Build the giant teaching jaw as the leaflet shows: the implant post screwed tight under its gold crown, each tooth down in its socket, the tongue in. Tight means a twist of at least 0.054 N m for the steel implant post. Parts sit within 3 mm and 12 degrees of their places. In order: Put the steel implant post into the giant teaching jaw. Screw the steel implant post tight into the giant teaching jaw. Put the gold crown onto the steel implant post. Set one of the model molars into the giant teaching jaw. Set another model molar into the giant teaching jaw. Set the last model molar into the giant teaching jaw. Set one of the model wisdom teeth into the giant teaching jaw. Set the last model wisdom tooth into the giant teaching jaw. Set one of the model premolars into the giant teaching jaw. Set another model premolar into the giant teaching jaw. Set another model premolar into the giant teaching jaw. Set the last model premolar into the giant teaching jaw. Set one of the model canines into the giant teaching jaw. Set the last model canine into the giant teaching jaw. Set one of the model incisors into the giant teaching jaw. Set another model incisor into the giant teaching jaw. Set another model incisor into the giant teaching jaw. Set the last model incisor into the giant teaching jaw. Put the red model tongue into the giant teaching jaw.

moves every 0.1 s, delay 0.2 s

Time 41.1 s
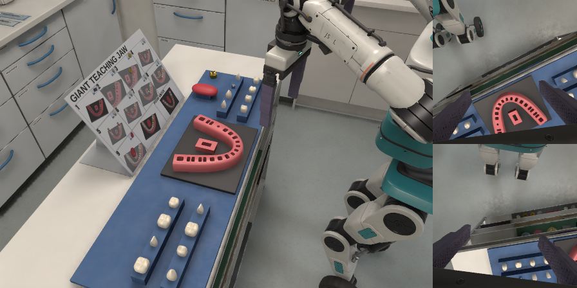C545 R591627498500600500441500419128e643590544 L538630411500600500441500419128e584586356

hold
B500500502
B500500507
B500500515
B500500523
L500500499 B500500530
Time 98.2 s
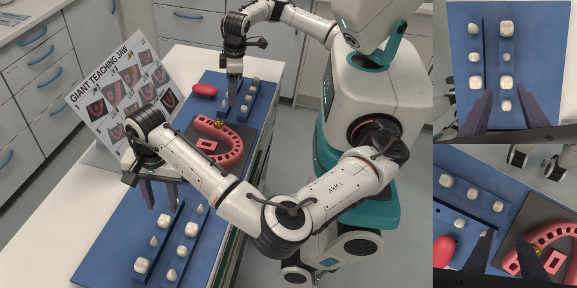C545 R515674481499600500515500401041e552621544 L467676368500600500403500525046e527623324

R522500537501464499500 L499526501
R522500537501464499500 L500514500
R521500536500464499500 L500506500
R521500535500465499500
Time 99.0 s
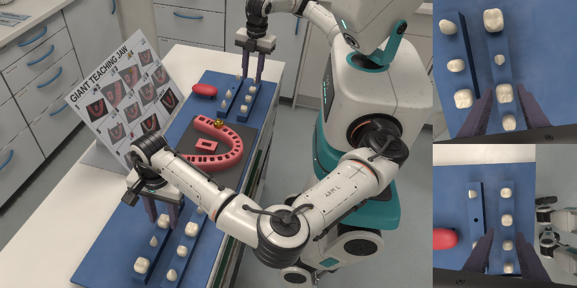C545 R533674511499600500592501461041e582627565 L467689368500600500405500530046e527627323

R501500504500497500500
R500500501500499500500
hold
hold
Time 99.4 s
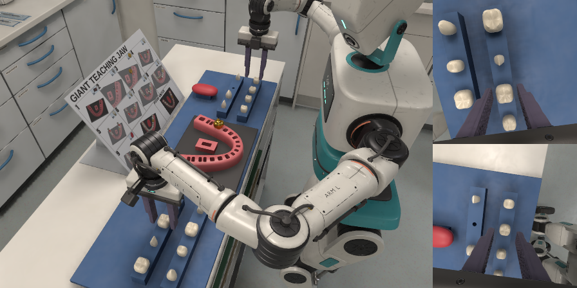C545 R534674513499600500595501470041e584628565 L467689368500600500405500531046e527627323

L500500500500500500460
L500500500500500500460
L500500500500500500460
hold
L500500500500500500470
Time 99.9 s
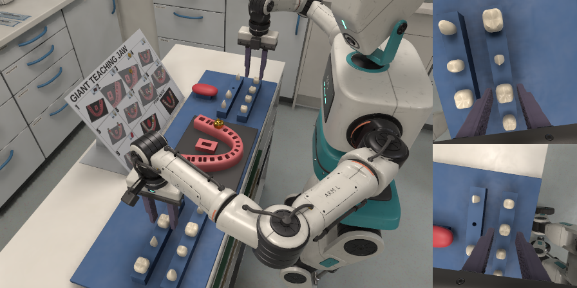C545 R534674513500600500595500470041e584628565 L467689368500600500405500531038e527627323

hold
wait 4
L500495500
L500488500
L500476500
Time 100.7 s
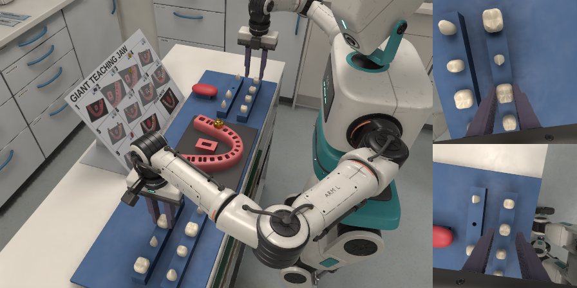C545 R534674513500600500595500470041e584628565 L467688368500600500405500531030e527627323

L500466502500499500500
L503463509500496500500
L506468519500492500500
L509481534500487500500
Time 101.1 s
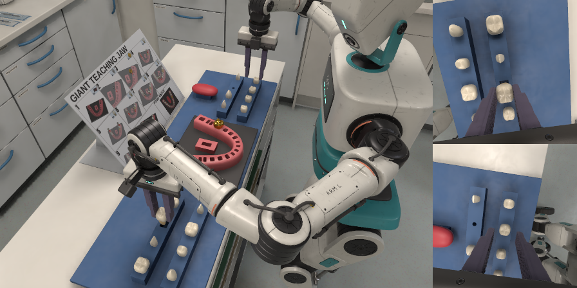C545 R534674513500600500595500470041e584628565 L467677369500600500404500529030e526622325

L513492548500482500500e487491520
L516498557500478499500e485492525
L517500560500476499500e484493530
L517501561500476500500
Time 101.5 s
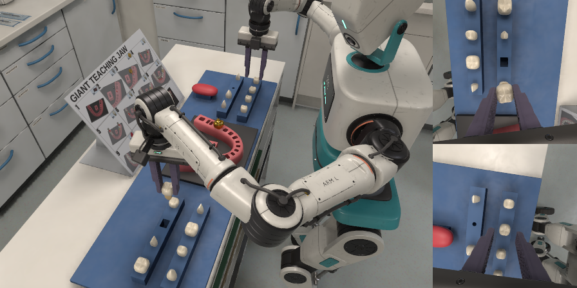C545 R534674513500600500595500470041e584627565 L472669385500600500400500507030e521618333

L516499561501476500500
L517499562501476500500
L517500561501476500500e488493543
L517500561501475500500e491492546
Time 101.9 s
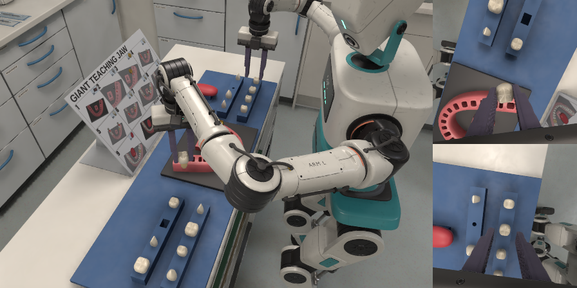C545 R534674513500600500595500470041e584628565 L479669413500600500404500471030e514616351

L517500561501475500500e494493549
L517500561501476500500e498493550
L516500559500477500500
L514501552500479500500
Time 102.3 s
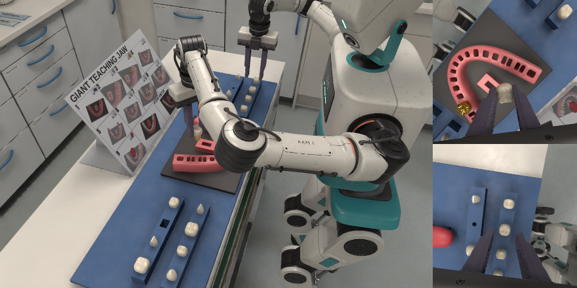C545 R534674513500600500595500470041e584628565 L487669440500600500422500438030e511612373

L512502543501483501500
L508508528502489501500
L504514514501495500500
L500514504
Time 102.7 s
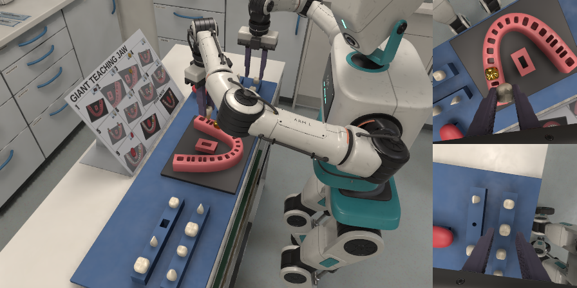C545 R534674513500600500595500470041e584628565 L493670461500600500443500418030e513613390

L499510501
hold
L500501499
hold
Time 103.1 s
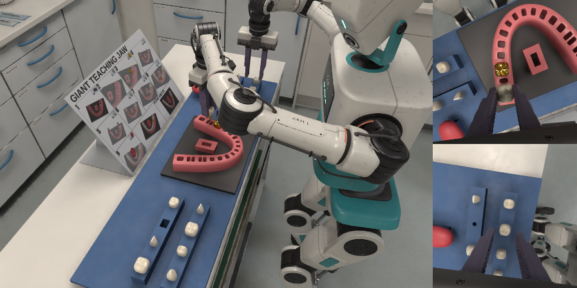C545 R534674513500600500595500470041e584628565 L493675463500600500445500417030e512615391

hold
L502506500500499500500
L503513501
L501518501
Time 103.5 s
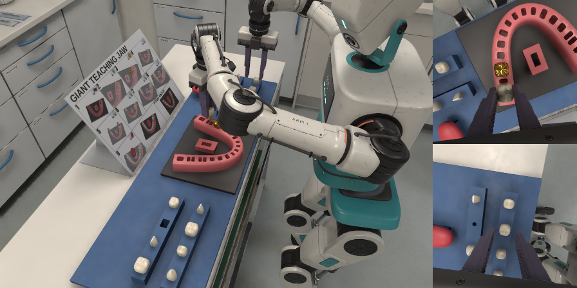C545 R534674513500600500595500470041e584628565 L493676463500600500445500416030e512616391

L500518500
L500515500e499504498
L500512500
L500506500
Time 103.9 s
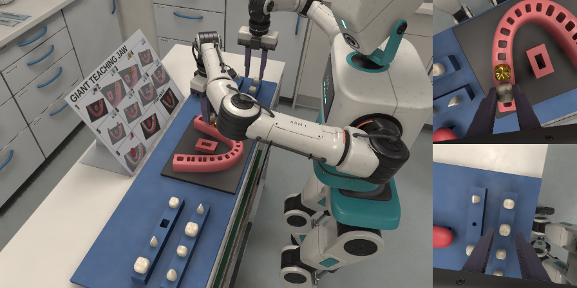C545 R534674513500600500595500470041e584627565 L494683463500600500446500416030e512619390

hold
R500500500
hold
L500502500500500500514
L500501500500500500511
hold
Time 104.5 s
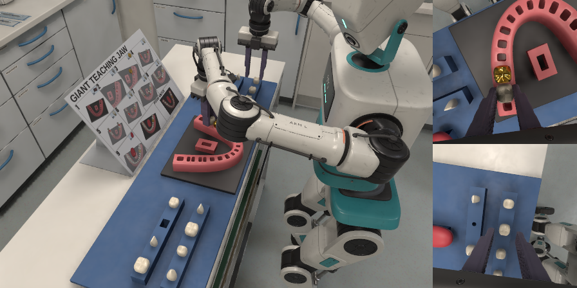C545 R534674513500600500595500470041e584627565 L494685463500600500446500416030e511619390

hold
hold
hold
L500498500
L500493500
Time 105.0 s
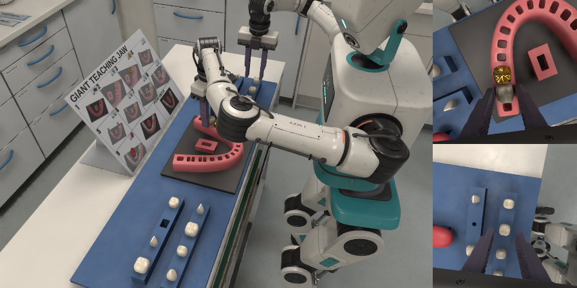C545 R534674513500600500595500470041e584627565 L494686463500600500446500416041e511619390

L499487499500500500505
L499481495500502500500
L499478489500504500500
L498485473500510500500
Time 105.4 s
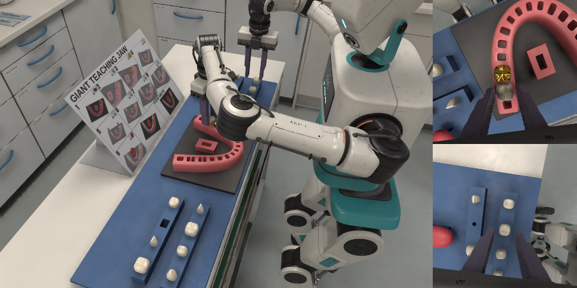C545 R534674513500600500595500470041e584627565 L494681463500600500445500416041e512617389

L496494456500516500500e495498457
L495499442500521500500e497500444
L494500434500524500500e502502437
L494500432499526499500e507505438
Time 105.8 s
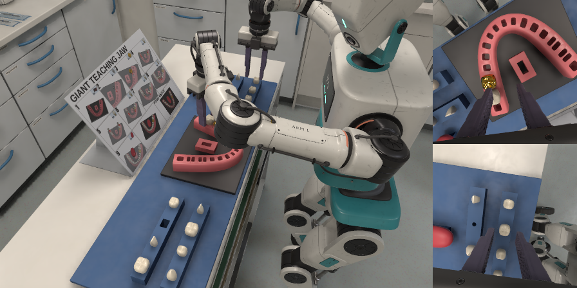C545 R534674513500600500595500470041e584627565 L493676448500600501431500428046e510615371

L494500431499526499500e512506441
L494501431499525500500
L494501431499525500500
L494500431499526499500
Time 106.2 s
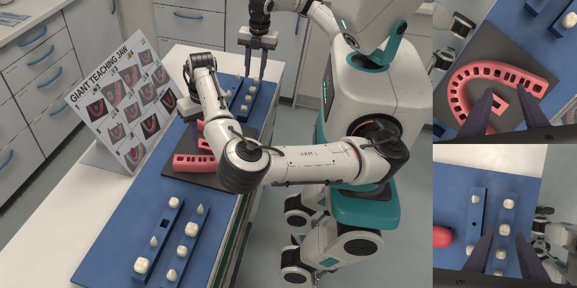C545 R534674513499600500595500470041e584628565 L490676418500600501408500460046e516618344

L494500432499525499500
L494501432499525500500e531505458
L494501433499525500500e532503463
L495504441499522500500
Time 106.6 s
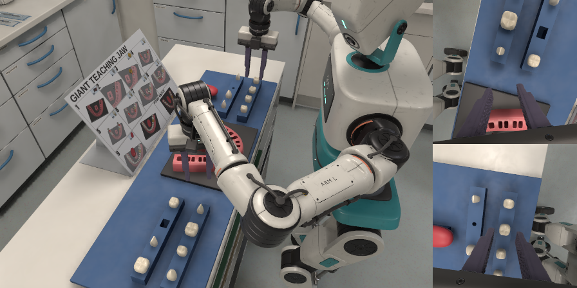C545 R534674513500600500595500470041e584628565 L487676388500600501400500497046e528622322

L496510452499518500500
L497520470499512500500
L498528486499506500500
L499524495
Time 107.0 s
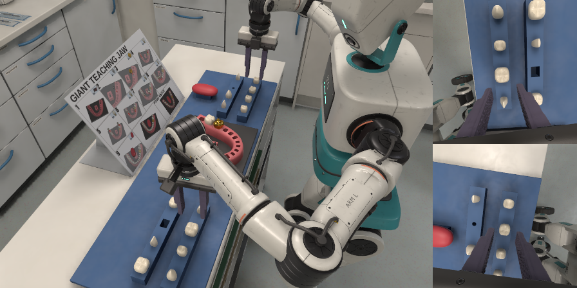C545 R534674513500600500595500470041e584628565 L485679364500600501404500527046e539626312

L500515499
L500507500
hold
hold
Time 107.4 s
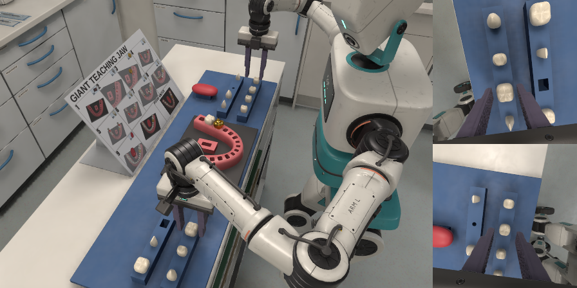C545 R534674513500600500595500470041e584628565 L485688362500600500405500531046e540628311

hold
L500500501500500500460
L500500500500500500460
L500500500500500500460
hold
L500500500500500500470
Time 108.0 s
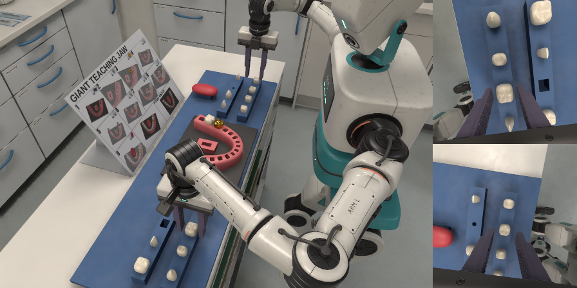C545 R534674513500600500595500470041e584628565 L485689362500600500405500531030e539628311

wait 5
L500494500
L500486500
L500472501
L501462503500502500500
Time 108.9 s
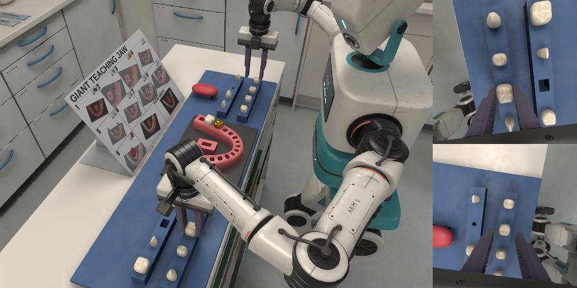C545 R534674513500600500595500470041e584628565 L485687362500600500405500531030e539627311

L501463513500508500500e492485508
L502472525500515500500
L503484540499524500500
L504495552500531500500
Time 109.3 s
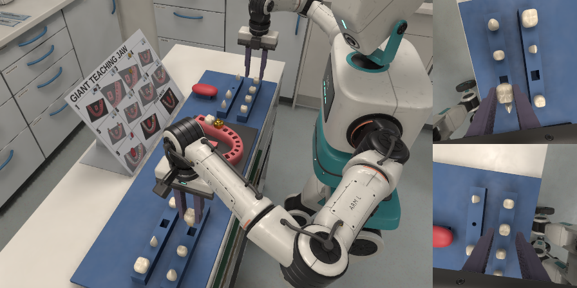C545 R534674513500600500595500470041e584628565 L485672366500600500408500539030e536622315

L505500559500535500500
L505500560500537500500
L504500560501537500500e474495539
L504500560501536500500e477492542
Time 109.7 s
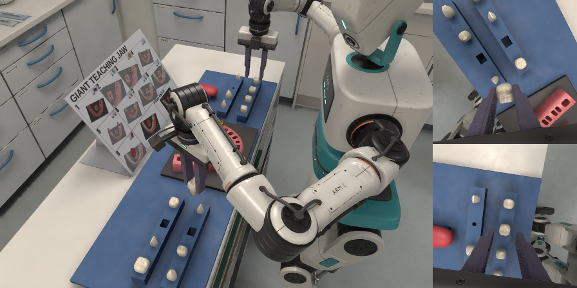C545 R534674513500600500595500470041e584628565 L487669389500600499436501577030e523620329

L504500555501533500500
L504501547501528500500
L503508532501519500500
L501514517501510500500
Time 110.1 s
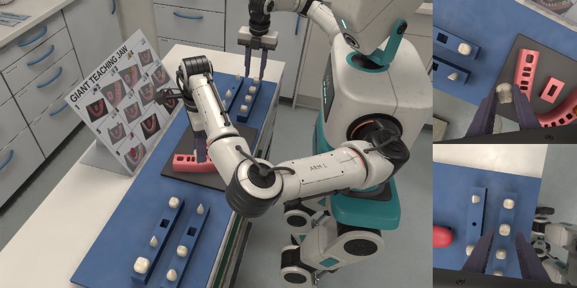C545 R534674513500600500595500470041e584628565 L489669414500600499484501599030e514618348

L500514506501504500500
L500511502
L500505500
hold
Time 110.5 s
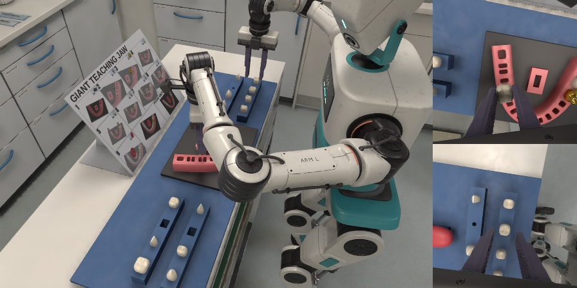C545 R534674513500600500595500470041e584628565 L490675421500600500499500600030e513621351

hold
L499506500
L499513500
L499518500
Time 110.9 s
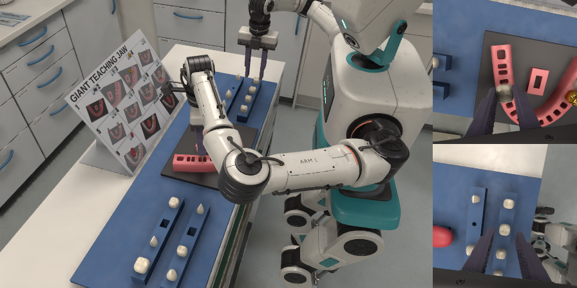C545 R534674513500600500595500470041e584628565 L490676421500600500499500600030e513621351

L499519500
L500516500
L500512500500500501500
L500506500
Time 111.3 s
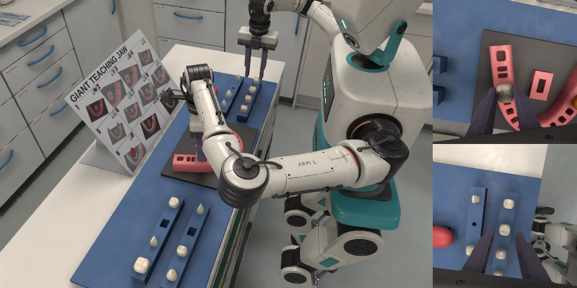C545 R534674513500600500595500470041e584628565 L489683421501600500499500600030e512625350

hold
hold
L499502500500500500514
L499501500500500500511
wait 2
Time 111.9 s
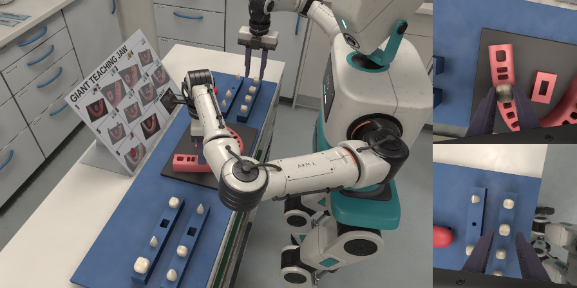C545 R534674513499600500595500470041e584628565 L489685421500600500499500600030e512626350

hold
L501499500
L501495500
L500489500500500500505e500492502
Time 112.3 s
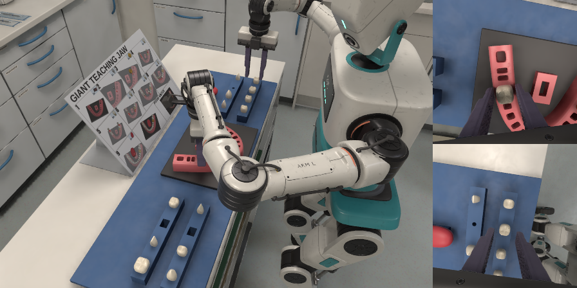C545 R534674513500600500595500470041e584628565 L489685421500600500499500600041e512626350

L499481498500499500500e501486501
L497477493500497500500e502487498
L493484481500492500500
L487493467500486500500
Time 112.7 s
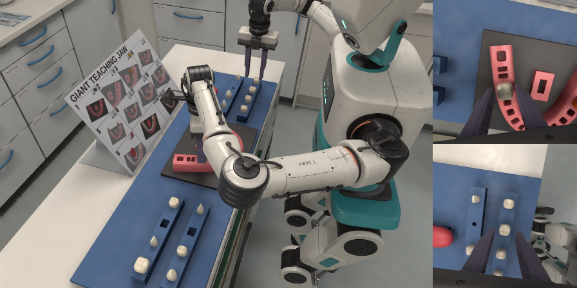C545 R534674513500600500595500470041e584628565 L489679420500600500498500600043e513621350

L482498454500480500500
L479500445500476500500
L478500441500475500500e518501466
L478500441500475500500e518501470
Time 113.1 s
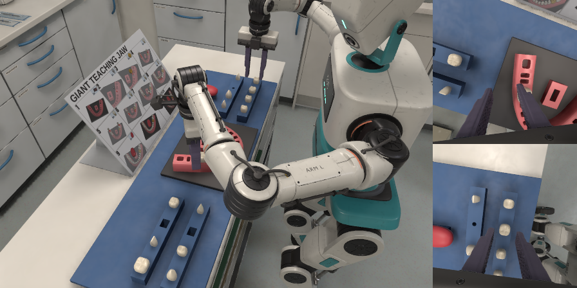C545 R534674513500600500595500470041e584628565 L483676404500600500473500596046e518622337

L478500441499475500500e517501475
L477500441499474500500e516500479
L477499441500474500500
L477500441500475500500
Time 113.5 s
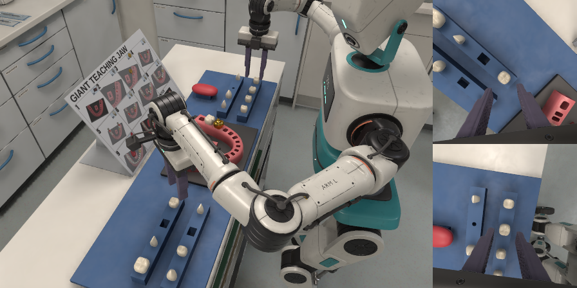C545 R534674513500600500595500470041e584628565 L473676378500600500439500579046e526622325

L477501442499475500500
L478502444499476501500
L482506453499480501500
L486512465499485501500
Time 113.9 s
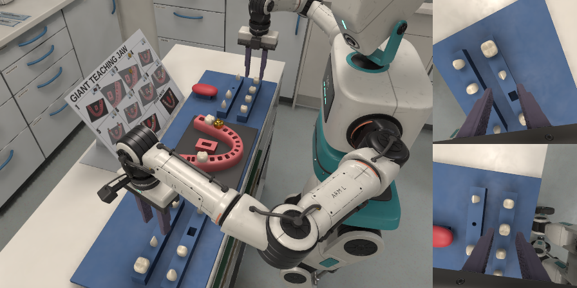C545 R534674513499600500595500470041e584628565 L463676352501600501413500549046e530624321

L491522479499491501500
L496528491499496500500e502505498
L498522497e501503499
L499512500
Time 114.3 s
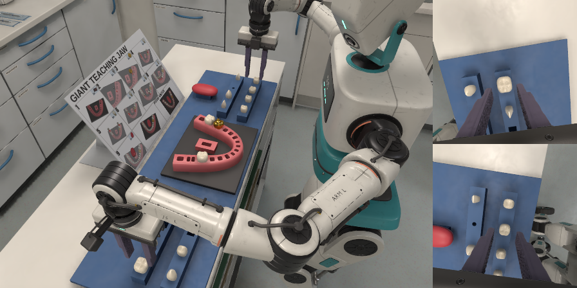C545 R534674513499600500595500470041e584628565 L458684338500600500405500531046e530626320

L500505501500500501500
L500501501
hold
hold
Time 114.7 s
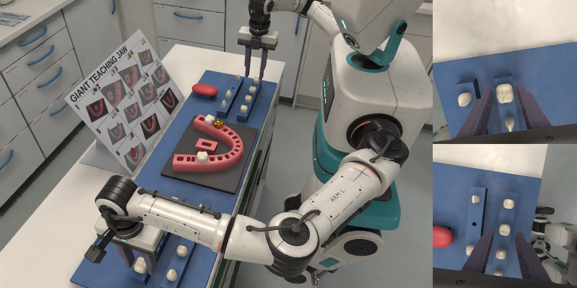C545 R534674513500600500595500470041e584628565 L457688338500600500405500530046e530627319

L500500500500500500460
L500500500500500500460
L500500500500500500460
L500500500500500500460
L500500500500500500490
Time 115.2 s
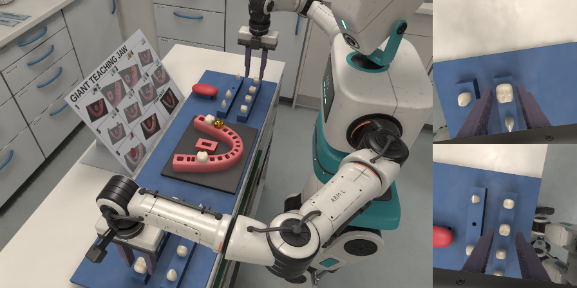C545 R534674513500600500595500470041e584628565 L457688338499600500405499530032e530627319

L500500500500500500490
L500500500500500500490
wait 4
L500495500
L500488500
L500475501
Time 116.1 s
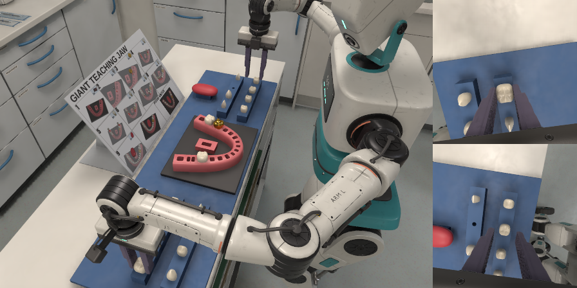C545 R534674513500600500595500470041e584628565 L457688338499600500405500530030e530627319

L501465502500501500500
L503464509500504499500
L505469519500509499500
L509481536500516500500
